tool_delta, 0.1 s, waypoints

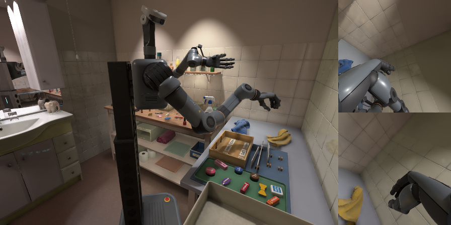R 610 267 883, 55 84 0, 83 -55 12, 12, tips 17 32 124, 25 61 125, 6 61 125, -14 62 121. L 366 -16 1000, 70 -14 -70, -71 -30 -64, 96, tips 17 13 122, 29 -106 123, 6 -107 125, -18 -107 121. Base. Camera 552, 0 32 95, 100 1 0

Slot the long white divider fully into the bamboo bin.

R507477523510500509501t500500500i500500500m500500500r500501500 L500500500 B500500500
